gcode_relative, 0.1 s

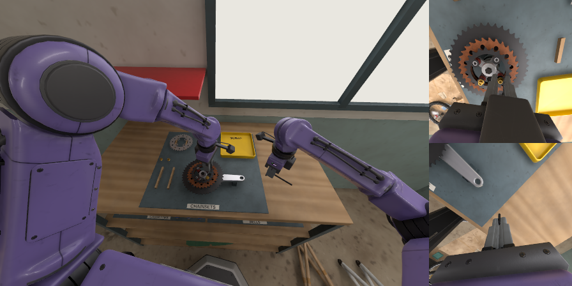R 470 -129 124, 0 0 -100, 89 -45 0, 4. L 470 122 88, 0 0 -100, 98 -18 0, 15. Base. Head 13 46. Camera 129 18 599, 68 15 -72, 22 -98 0

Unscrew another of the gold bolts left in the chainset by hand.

T1 G91 G1 X0.0 Y0.0 Z0.0 A0.0 B0.0 C0.0 S0.0
T2 G91 G1 X-0.2 Y0.7 Z-0.3 A0.0 B0.0 C-13.2 S15.3
